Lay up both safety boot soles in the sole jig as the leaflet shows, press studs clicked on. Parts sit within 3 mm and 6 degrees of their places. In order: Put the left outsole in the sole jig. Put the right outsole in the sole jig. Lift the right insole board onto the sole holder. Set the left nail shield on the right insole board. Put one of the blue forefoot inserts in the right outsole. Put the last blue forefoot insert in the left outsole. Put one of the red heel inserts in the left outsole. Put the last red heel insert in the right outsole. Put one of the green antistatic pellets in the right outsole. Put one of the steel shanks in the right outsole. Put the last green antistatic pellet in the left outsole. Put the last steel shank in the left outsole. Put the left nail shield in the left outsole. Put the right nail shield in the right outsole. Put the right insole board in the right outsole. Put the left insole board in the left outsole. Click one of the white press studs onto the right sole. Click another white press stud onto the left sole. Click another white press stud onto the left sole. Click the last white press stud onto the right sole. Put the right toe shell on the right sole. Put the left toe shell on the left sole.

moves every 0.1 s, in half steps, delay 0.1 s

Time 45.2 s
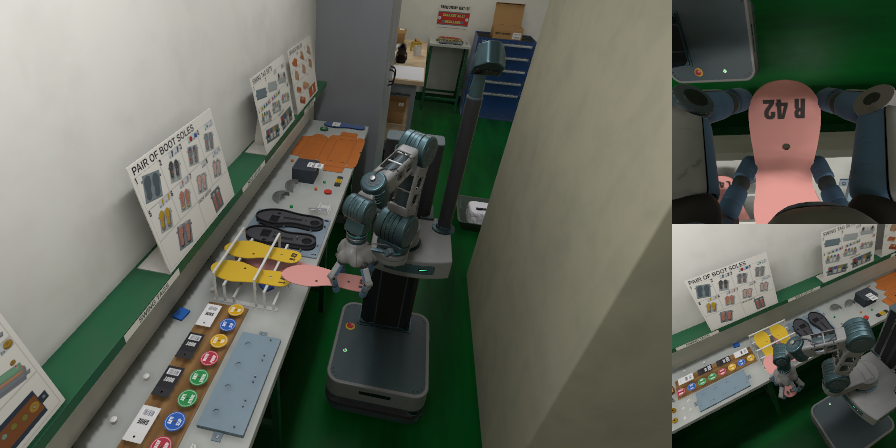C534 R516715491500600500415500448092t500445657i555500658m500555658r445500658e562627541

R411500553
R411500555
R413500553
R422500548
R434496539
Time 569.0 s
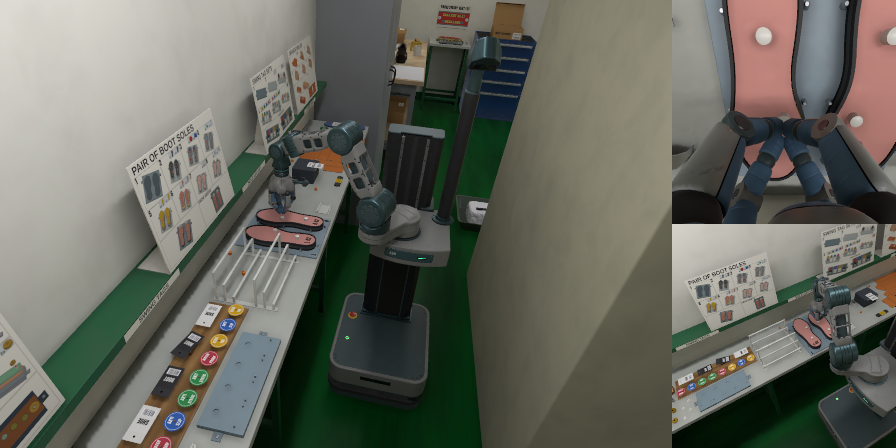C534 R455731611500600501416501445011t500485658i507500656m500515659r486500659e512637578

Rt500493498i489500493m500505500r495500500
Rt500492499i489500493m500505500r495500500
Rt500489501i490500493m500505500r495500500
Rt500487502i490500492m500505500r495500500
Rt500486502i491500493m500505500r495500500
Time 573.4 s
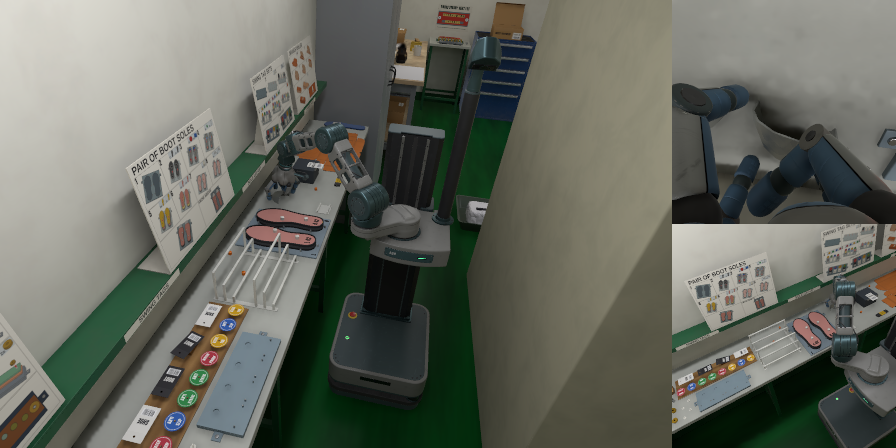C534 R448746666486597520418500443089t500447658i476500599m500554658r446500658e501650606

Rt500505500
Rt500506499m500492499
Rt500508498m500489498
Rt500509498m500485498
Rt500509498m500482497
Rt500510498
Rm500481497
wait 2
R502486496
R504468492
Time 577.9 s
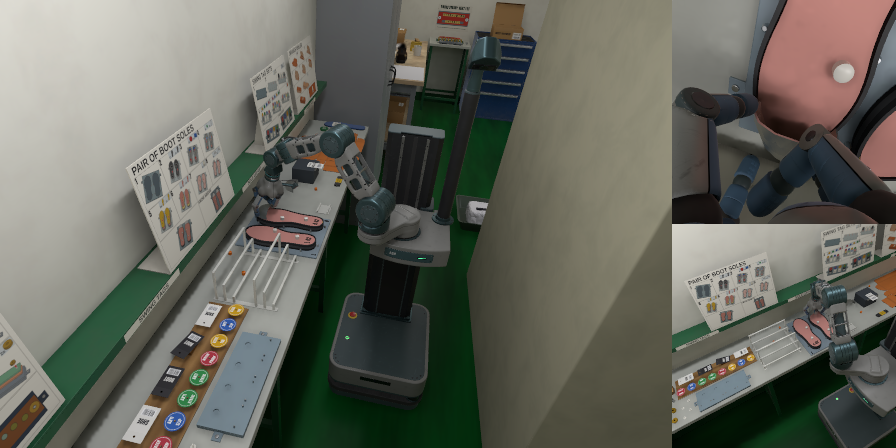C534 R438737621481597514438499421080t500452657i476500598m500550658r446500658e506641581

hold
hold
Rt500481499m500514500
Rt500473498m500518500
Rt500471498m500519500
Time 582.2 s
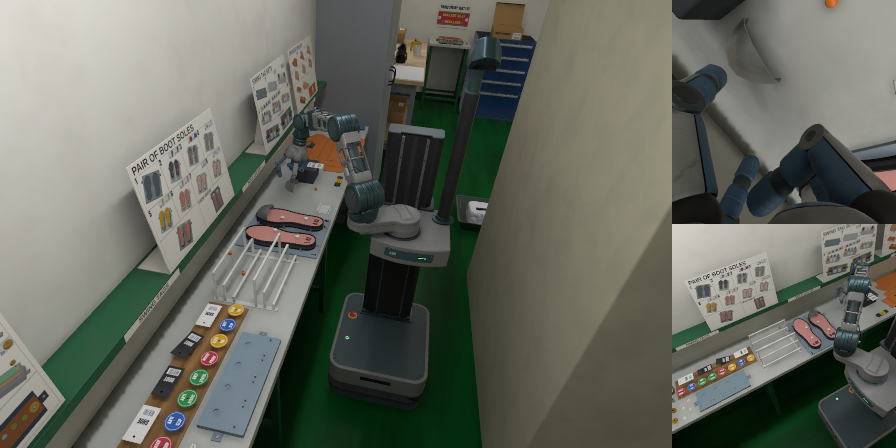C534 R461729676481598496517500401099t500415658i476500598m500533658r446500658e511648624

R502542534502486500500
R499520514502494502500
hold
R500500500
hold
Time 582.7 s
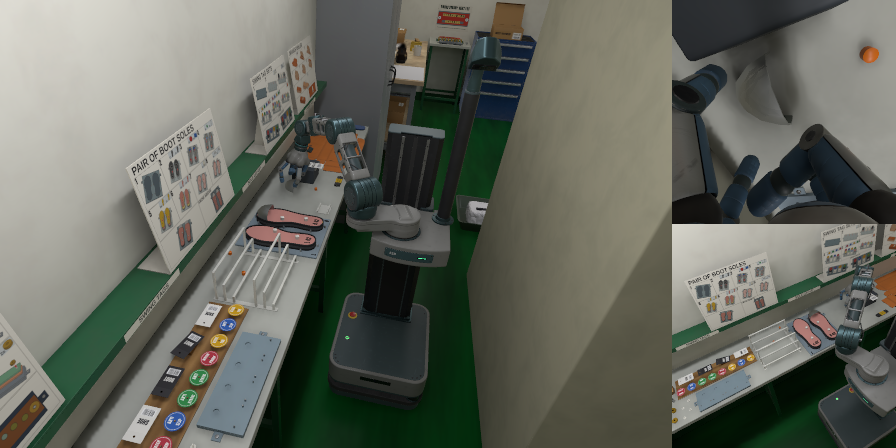C534 R461737683481598495526500403099t500415658i476500598m500533658r446500658e510651629

hold
hold
R498520502
R494538502500502498500
R492546502
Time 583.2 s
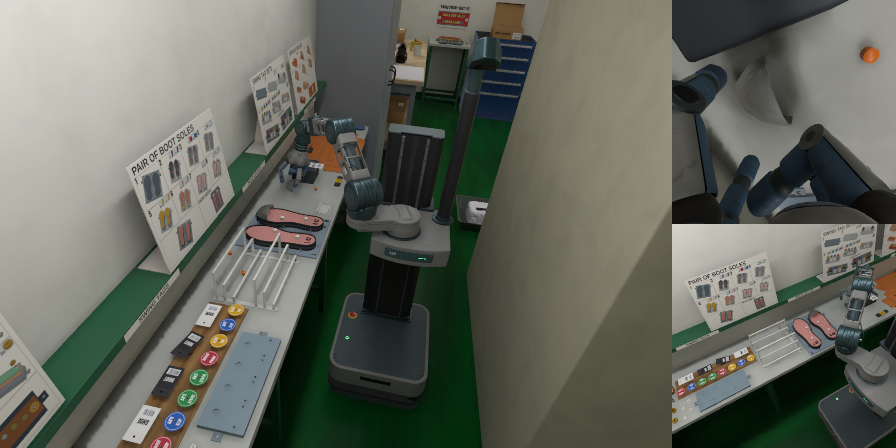C534 R461739683481598495526500403099t500415658i476500598m500533658r446500658e509653630

R494536500
R498522500
R500508500
hold
hold
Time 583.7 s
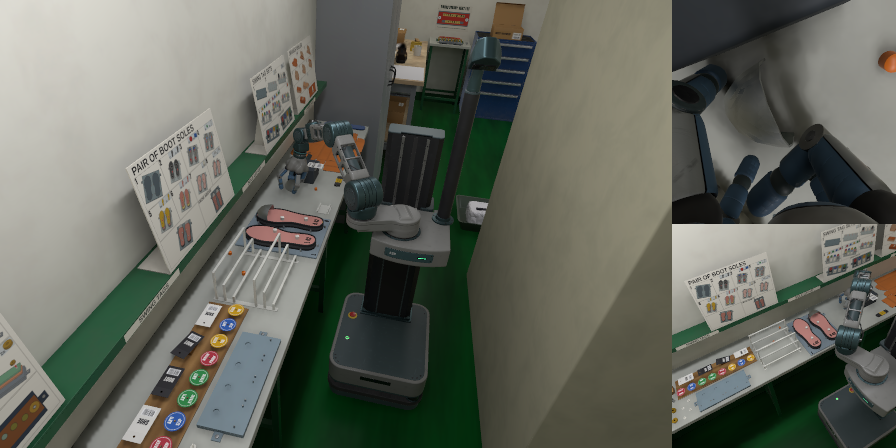C534 R460746683482598495525500403099t500415658i476500598m500533658r446500658e508655631

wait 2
Rt500508500m500492502
hold
Rm500491501
Rm500490498
hold
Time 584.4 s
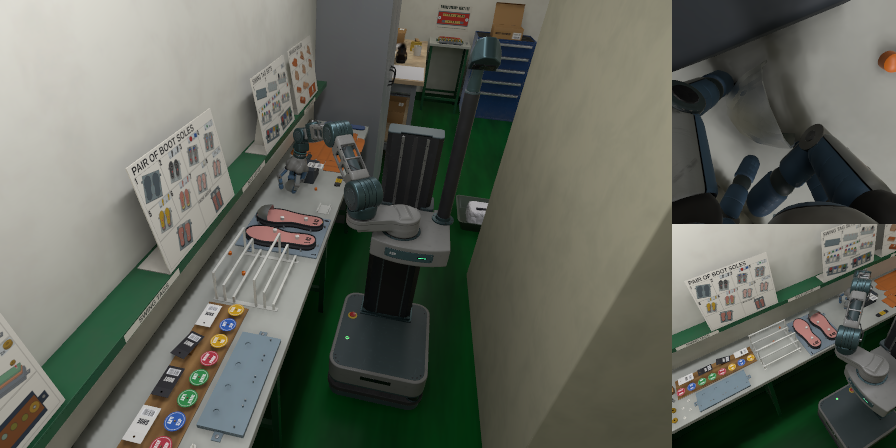C534 R460746683482598495525500403084t500423658i476500598m500525660r446500658e508655631

Rt500501500m500487496
Rt500503500m500485495
Rt500505500m500484494
Rt500508501m500483492
Rt500513501m500485492
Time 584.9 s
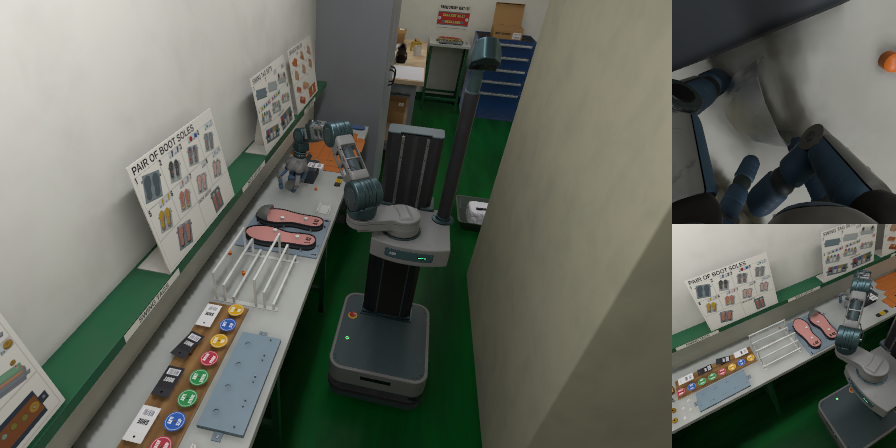C534 R460746683482598495525500403080t500419656i476500598m500518658r446500658e508655631

Rt500516502m500486493
hold
hold
R502486494
R501474488
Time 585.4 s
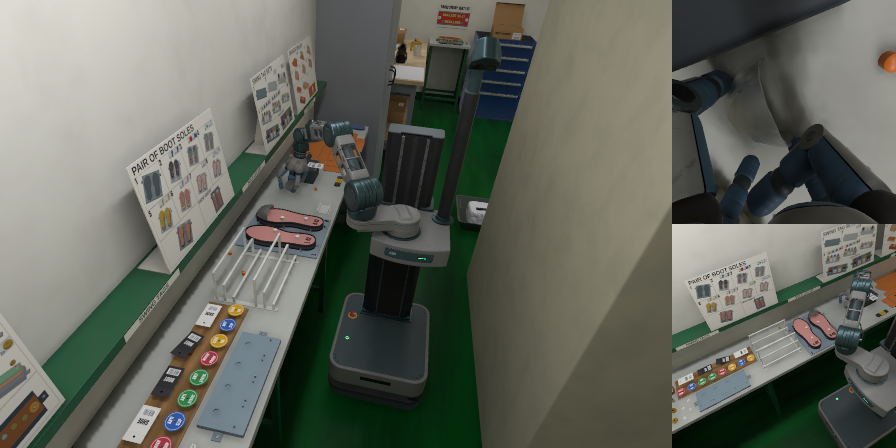C534 R460746683482598495525500403080t500422657i476500598m500520659r446500658e508655630

R501468486
R501474490
R502484494
hold
hold
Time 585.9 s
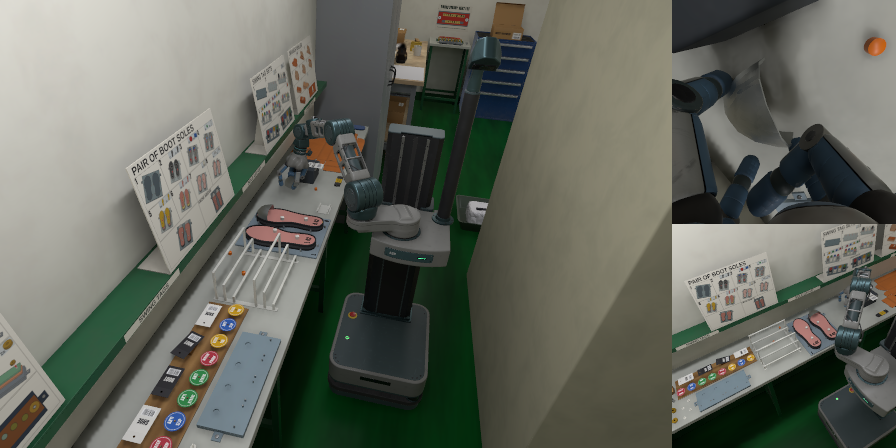C534 R460740681482598495525500403080t500422657i476500598m500520659r446500658e509652628

hold
R495490482
R492478462
R485460435
R482450415
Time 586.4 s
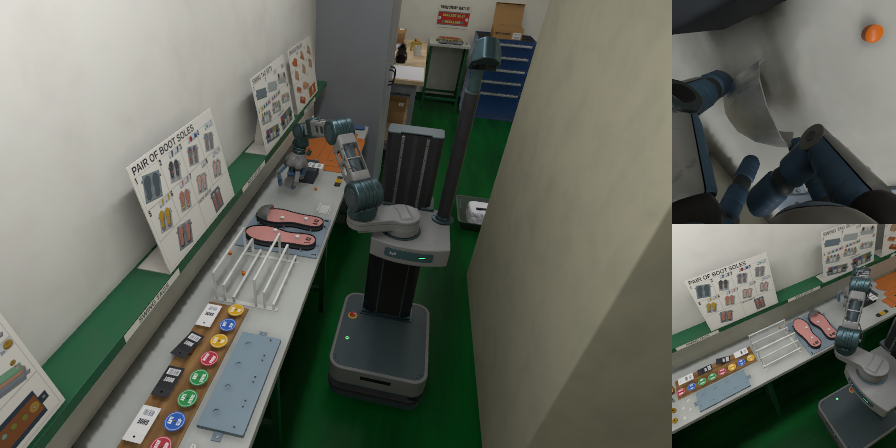C534 R459737676482598495525500403080t500422657i476500598m500520659r446500658e509648622

R479450403
R477458399500498500500
R477466397
R475476393
R474486391
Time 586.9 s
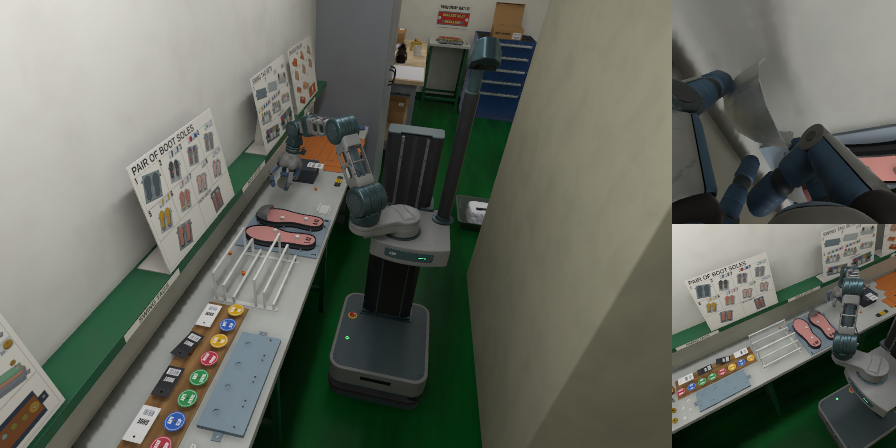C534 R453726650482598496526500403080t500422657i476500598m500520659r446500658e511640601

R474494391
R476496391500498500500
R476498389
R474500389
R474500391
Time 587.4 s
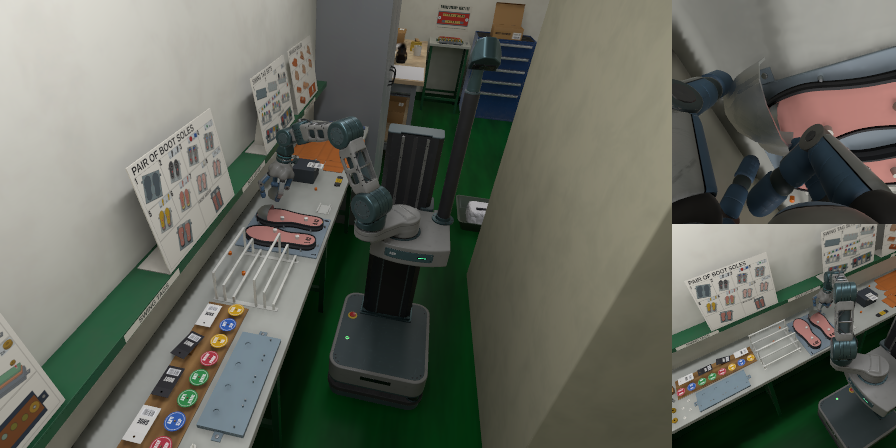C534 R446725622482598495526500403080t500422657i476500598m500520659r446500658e513636584

R474500391
R476498391
R474498389
R477500393502498500500
R479502409
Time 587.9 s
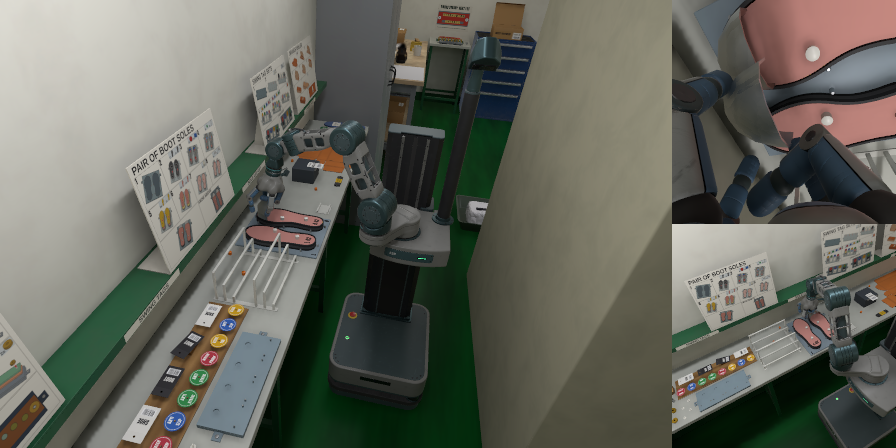C534 R440725593482598495526500404080t500422657i476500598m500520659r446500658e514636571

R482504431
R488518459
R491532478
R490536491
R486528495
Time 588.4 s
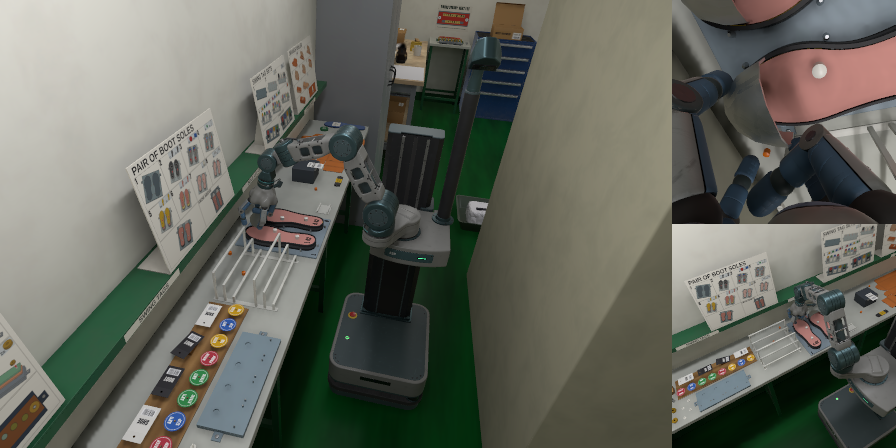C534 R436730580482598496527501404080t500422657i476500598m500521659r446500658e511638567

R492516498
R498504500500500502500
R500500500
hold
R500500500
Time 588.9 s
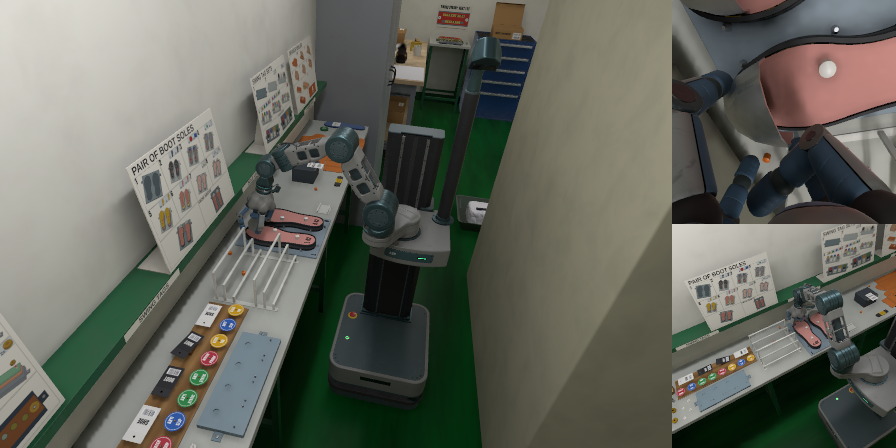C534 R434733580481598496527501404080t500422657i476500598m500521659r446500658e510639567

R498504500
R496512498498500500500
R492518496
R490520497498500502500
R492514496498500502500
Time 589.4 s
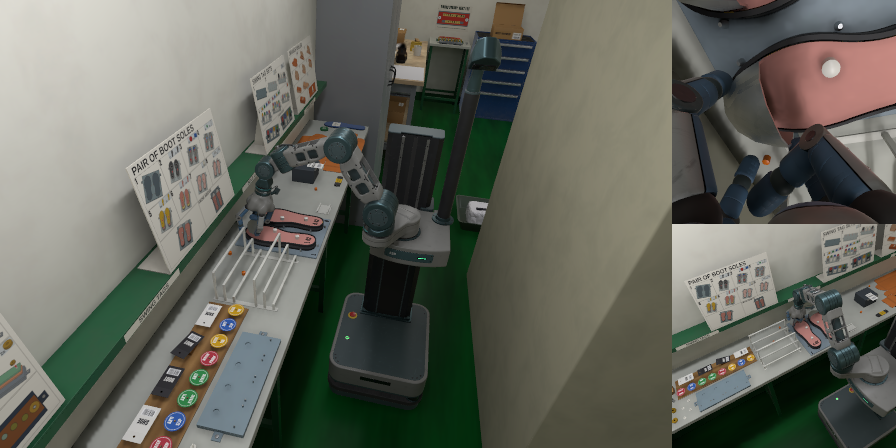C534 R433735579482598495527500404080t500422657i476500598m500521659r446500658e508640568

hold
hold
hold
hold
hold
R502504502
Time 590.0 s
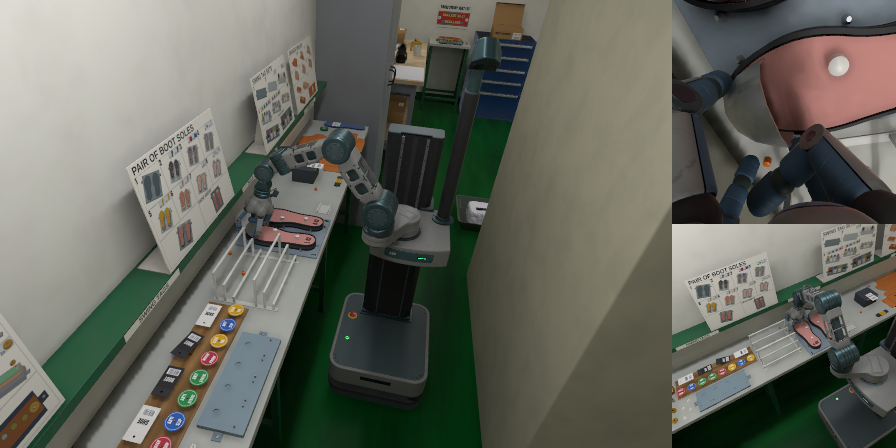C534 R432737579481598494527499404080t500422657i476500598m500521659r446500658e507640568

R502506502
R500506502
hold
hold
hold
Rt500490500m500509500
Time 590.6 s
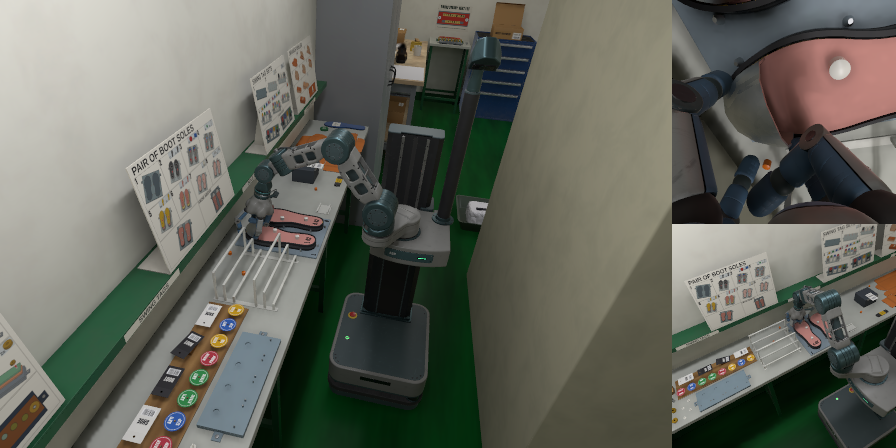C534 R432738579481598494527499404080t500422657i476500598m500521659r446500658e507641568

Rt500492501m500508499
Rt500493502m500508499
Rt500490499m500509500
Rt500494499m500506500
Rt500498499
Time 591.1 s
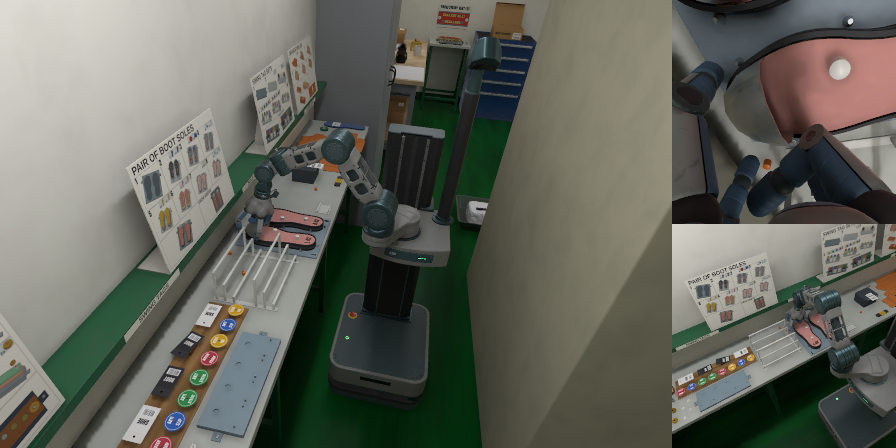C534 R432738579481598494527500404105t500408657i476500598m500532658r446500658e507641568

Rt500502500m500501499
hold
hold
R504478500
R510454503
R521438511504500504500
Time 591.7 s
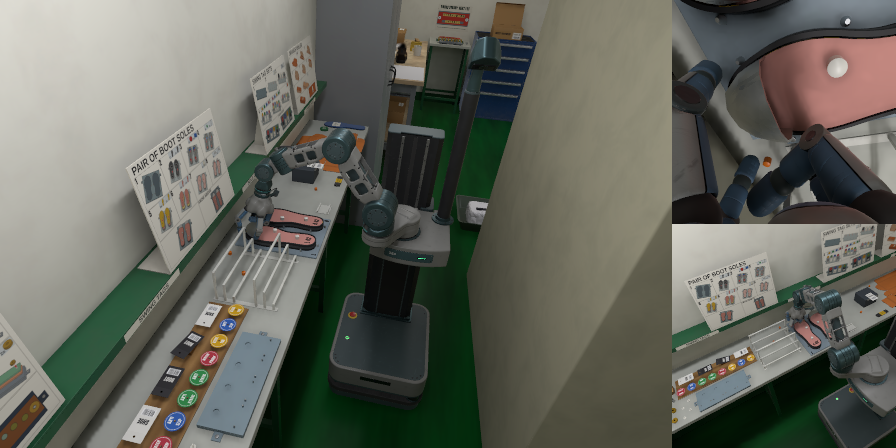C534 R433733579481598494527500404104t500410657i476500598m500533657r446500658e509639568

R535432522508500506500
R554430539512502507500
R569432559514502509500
R576446578512502505500
R577462594
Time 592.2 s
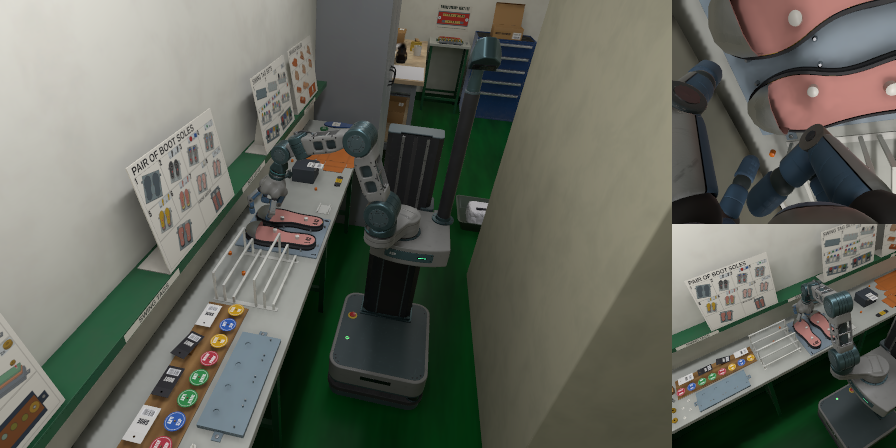C534 R447717591474596504526511404104t500410657i476500598m500533657r446500658e528630564

R574474606502500496500
R572480612500500494500
R572482612500500492500
R572482612500500492500
R572482612498500492500
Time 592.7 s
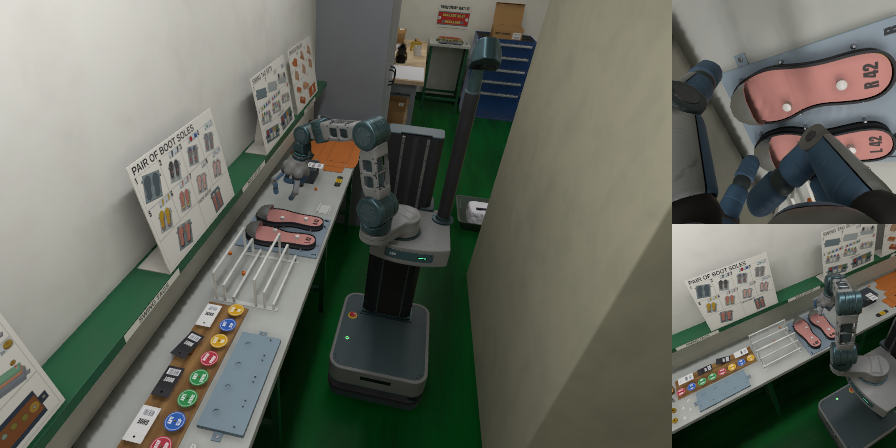C534 R466711620478597505526511404104t500410657i476500598m500533657r446500658e533628571

R572482610498502492500
R567482605
R561484593500500494500
R546488568
R528494543
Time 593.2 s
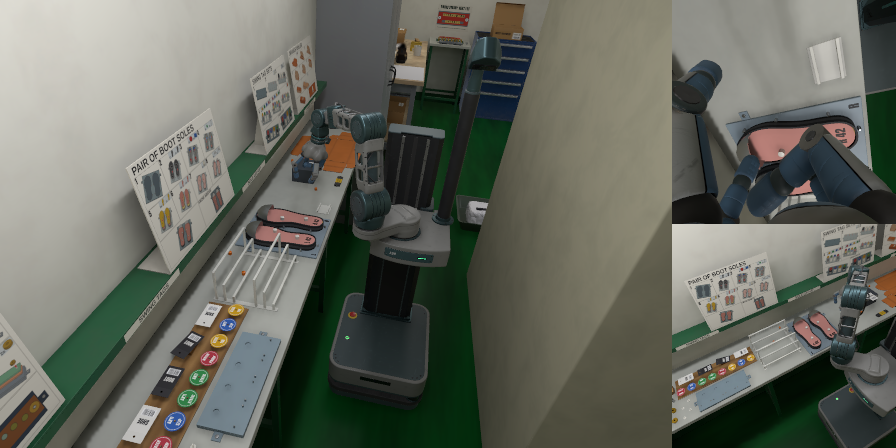C534 R483707644482598503527508404104t500410657i476500598m500533657r446500658e531628582

R513498519
hold
hold
hold
hold
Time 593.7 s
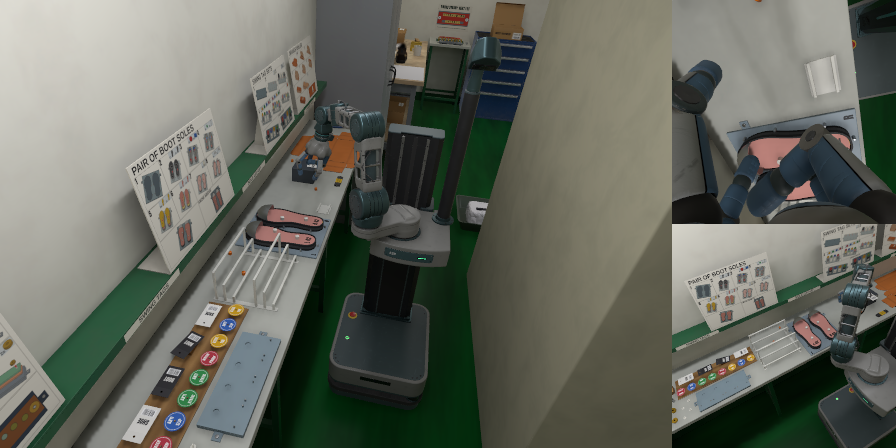C534 R484706647483598503526508404104t500410657i476500598m500533657r446500658e530629584

hold
Ri503500512m500505502r496500501
Rt500499501i535500552m500523505r485500503
Rt500497500i587500563m500546503r471500502
Rt500497500i601500546m500548500r470500500
Ri579500516m500535496
Rt500499500i543500497m500522495r485500497
